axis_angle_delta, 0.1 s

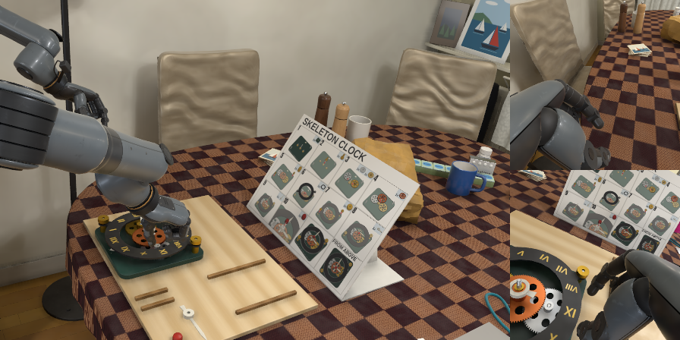R 455 -290 101, 5 21 -98, 97 -23 0, 21, tips 17 20 124, 26 72 125, 6 44 75, -13 40 67. L 495 167 175, 18 -51 -84, -87 -48 10, 13, tips 16 -26 123, 25 -67 125, 6 -43 74, -13 -40 67. Base. Camera -12 -1092 736, 59 68 -44, 79 -61 11

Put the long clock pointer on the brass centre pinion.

right position: -0.1 -1.0 -0.6; rotation: 0.00 0.13 -0.99 2.2; gripper: 2.2; thumb: 0.0 0.0 0.0; index: 0.1 0.0 0.0; middle: 0.0 0.0 0.0; ring: 0.0 0.0 0.0
left position: 0.0 0.0 0.0; gripper: 1.4; thumb: 0.0 0.0 0.0; index: -0.1 0.0 0.0; middle: 0.0 0.0 0.0; ring: 0.0 0.0 0.0
base: 0.0 0.0 0.0
